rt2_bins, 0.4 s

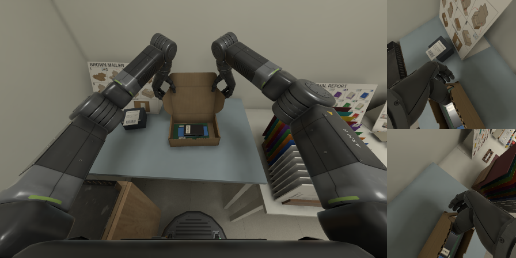R 645 -123 219, 16 41 -90, 10 -91 -40, 36, tips 13 22 124, 21 73 125, 4 73 125, -13 73 121, -26 76 109. L 635 122 217, 19 -40 -90, -3 -91 40, 36, tips 14 -21 124, 21 -73 125, 4 -73 125, -12 -74 121, -26 -77 109. Base. Head 0 49. Camera 73 0 586, 66 0 -76, 0 -100 0

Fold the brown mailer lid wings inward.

0 125 141 126 140 138 105 157 129 128 129 128 128 128 128 128 128 128 128 128 128 128 128 126 115 126 116 136 151 157 129 128 128 128 128 128 128 128 128 128 129 128 128 128 128 128 128 128 128 128
